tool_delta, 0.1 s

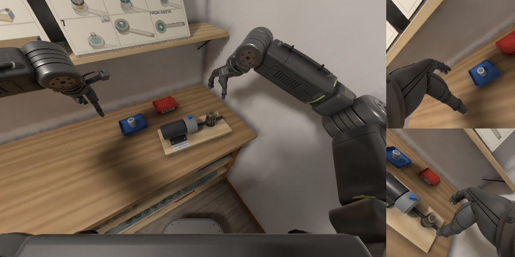R 95 297 435, 0 100 -1, -47 1 88, 69, tips 13 -1 104, 20 80 105, 5 82 105, -8 34 55, -18 33 50. L -334 299 347, 0 100 0, 63 0 -78, 81, tips 13 11 103, 20 -89 104, 5 -90 105, -8 -34 56, -18 -32 50. Base. Head 0 50. Camera 546, 0 77 64, 100 0 0

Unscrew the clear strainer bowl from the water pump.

R497506515499500537487t500506501i500496500m500496500r500500500l501500499 L500500500t500500500i500500500m500500500r500500500l500499500 B500500500
